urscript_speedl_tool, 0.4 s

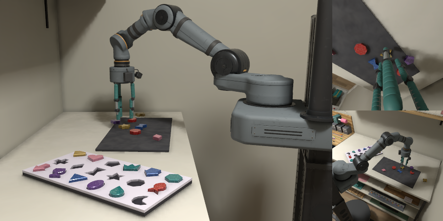R -176 312 1404, 1 100 -2, -100 1 2, 50. Base. Camera 1197, 0 20 98, 100 0 0

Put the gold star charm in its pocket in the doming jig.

speedl(in_tool([-0.002, 0.000, 0.025, 0.00, -0.01, 0.01]), a=5)
rq_move(156)
set_base([0.000, 0.000, 0.000])
